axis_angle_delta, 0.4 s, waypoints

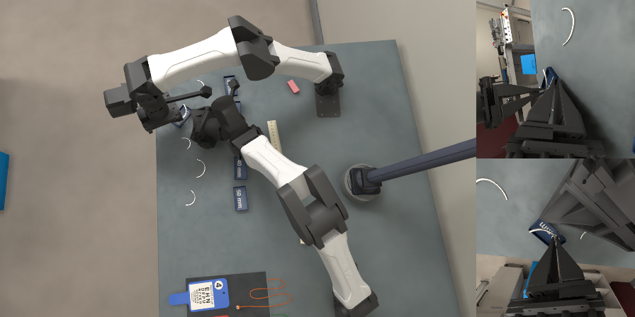R 487 -198 827, -1 2 -100, -41 91 2, 4. L 447 -220 814, 77 -33 -54, -49 22 -84, 5. Camera 332 165 1706, -1 -26 -96, -100 2 0

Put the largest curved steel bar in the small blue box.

right position: -0.1 0.0 -0.2; gripper: 0.3
left position: 0.0 0.0 0.0; rotation: 0.84 0.54 -0.02 0.1
